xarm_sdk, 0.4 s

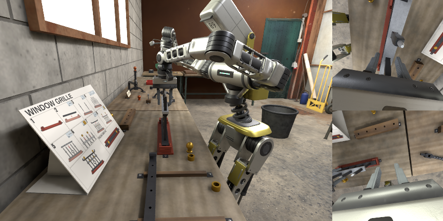R 324 -331 323, 19 -7 -98, -35 -94 0, 38. L 409 -62 183, 0 -1 -100, 94 -35 0, 44. Base. Camera 729 725 408, -37 -88 -30, -92 38 1
right.set_servo_cartesian([323.8, -331.0, 322.5, 180.0, -11.6, -20.4])
right.set_gripper_position(292)
left.set_servo_cartesian([408.5, -62.3, 183.4, 179.9, 0.8, 69.5])
left.set_gripper_position(339)
base.move(0.0, 0.0, 0.0)

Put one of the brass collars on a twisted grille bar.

right.set_servo_cartesian([323.8, -331.0, 322.6, 180.0, -11.5, -20.4])
left.set_servo_cartesian([409.7, -55.3, 229.7, 179.8, 0.0, 68.2])
